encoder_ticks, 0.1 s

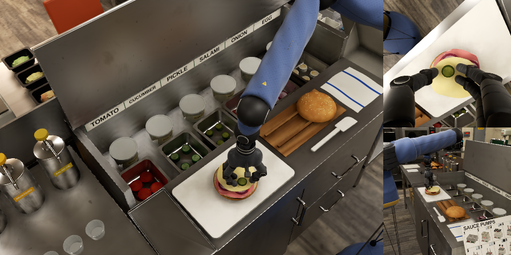R joints 100 -2 -111 96 -68 7 158, 655 221 186, 1 0 -100, 87 49 1, 39, tips 0 -31 177, 15 30 178, -15 30 178. Torso joints 787. Base. Camera 341 898 1369, 39 -51 -77, -84 -53 -7
3189,2025,786,3135,1277,2130,3843,39,0,-31,177,15,30,178,-15,30,178,787,0,0,2048

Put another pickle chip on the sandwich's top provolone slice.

3189,2026,786,3136,1276,2130,3843,41,0,-32,177,15,30,178,-15,30,178,787,0,0,2048
